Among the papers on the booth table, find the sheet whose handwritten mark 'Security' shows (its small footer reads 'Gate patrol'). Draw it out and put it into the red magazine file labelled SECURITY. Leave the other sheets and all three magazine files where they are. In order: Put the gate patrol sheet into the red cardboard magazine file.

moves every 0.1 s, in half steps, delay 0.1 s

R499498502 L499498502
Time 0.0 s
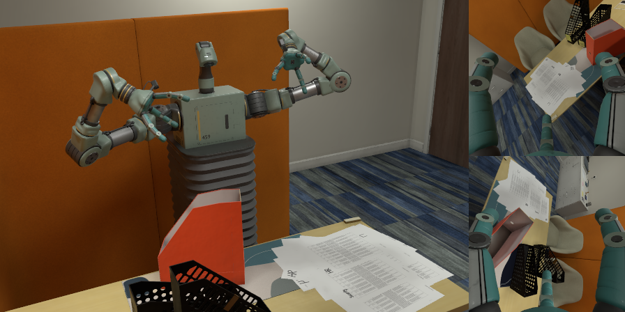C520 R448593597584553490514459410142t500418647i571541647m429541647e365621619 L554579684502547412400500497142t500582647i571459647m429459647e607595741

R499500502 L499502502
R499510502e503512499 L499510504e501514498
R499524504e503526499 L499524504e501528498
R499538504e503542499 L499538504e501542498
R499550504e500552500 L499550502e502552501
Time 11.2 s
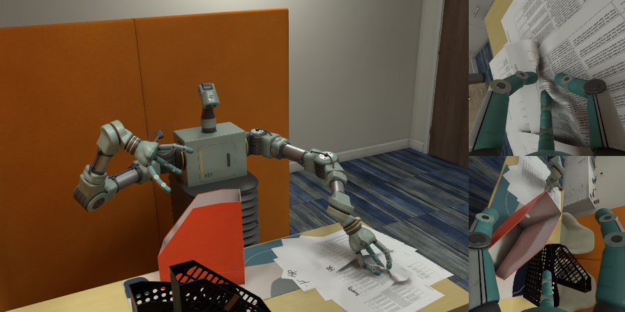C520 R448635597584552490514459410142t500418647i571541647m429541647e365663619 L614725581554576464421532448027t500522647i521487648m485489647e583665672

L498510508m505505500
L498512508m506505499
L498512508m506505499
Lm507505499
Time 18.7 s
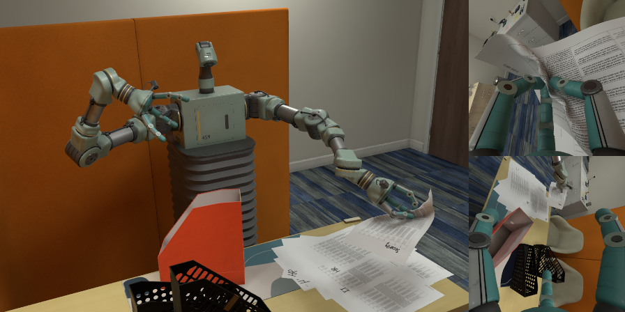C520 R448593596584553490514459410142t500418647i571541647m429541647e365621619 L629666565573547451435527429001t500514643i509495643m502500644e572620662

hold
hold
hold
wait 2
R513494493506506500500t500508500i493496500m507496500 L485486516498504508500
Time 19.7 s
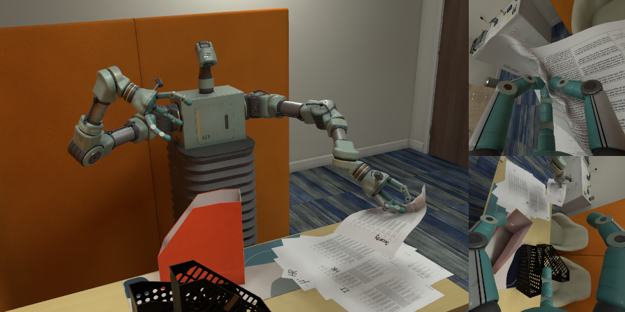C520 R453592592583555489508469405123t500430647i560535647m440535647e369619616 L622662570565553446429519432001t500513643i509495643m502500644e580612668

R560486462536528505500t500505500i491495500m509495500 L400484578494520540500
R563488465536528505500t500505500i496498500m504498500 L395486581496520541500
R564490470536528505500t500507500i496498500m504498500 L395486581496518541500
R565492472536528505500t500508500i496498500m504498500 L396482579496518539500
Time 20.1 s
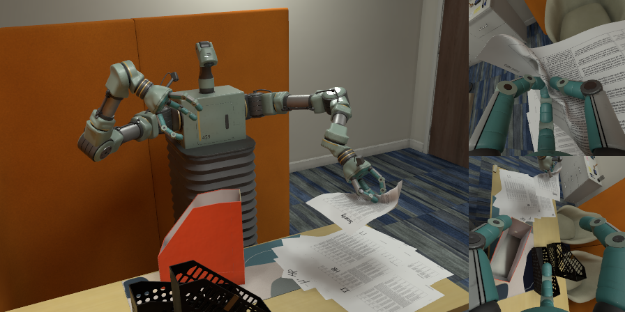C520 R463590585579560488492491401105t500437647i552530647m448530647e380613611 L605660583544564438419498441001t500513643i509495643m502500644e593604685

R564492476534528504500t500501500i493496500m507496500 L396480579497518537500
R565494480534528504500t500512500i478487498m522487498 L396476579495518536500
R565496487534526504500t500502500i500499500m501500500 L397472581495518536500e527496563
R566498491536526505500t500504500i498499500m502499500 L399468582496516534500
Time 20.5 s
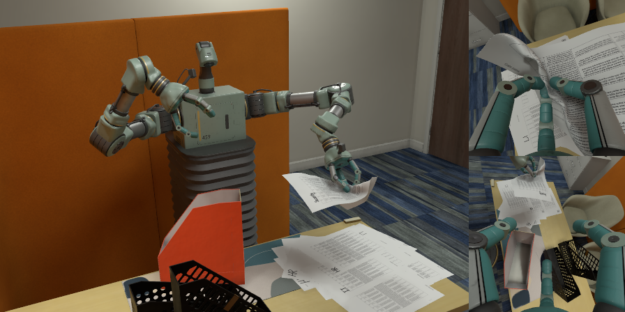C520 R475590581575565489475512404080t500446647i539523646m461523646e391608606 L586656596523570432416478450001t500513643i509495643m502499644e600602698

R566498495536528505500t500497499i510506500m489506500e576484486 L402466580498516533500
R565500499536528505500t500498500 L405464577496516532500
R565500501535528502500t500498500i505503500m495503500 L412468573497514530500
R563502505535528502500 L427472559497512524500
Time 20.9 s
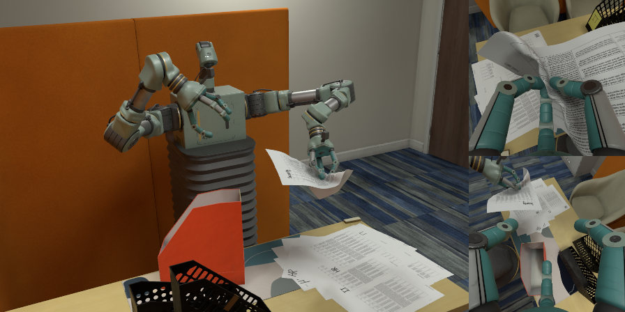C520 R487590580572569492459532414092t500445647i546527647m453527647e404604604 L568651610502571429418461459001t500513643i509495643m502499644e605602710

R563502507534528504500 L444480545498510518500
R562502511536528505500 L467488525
R560504515536526505500
R559504518536526505500 L495496503
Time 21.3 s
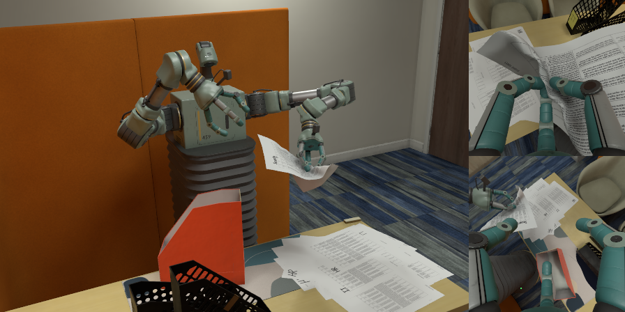C520 R498591581569573496445548432094t500444647i548528647m452528647e415601603 L559648618491569429420452463001t500513643i509495643m502499644e606603716

R559504520534526504500
R556504522534528504500
R555504525535528502500e563502505
R550504528535526502500e563502505
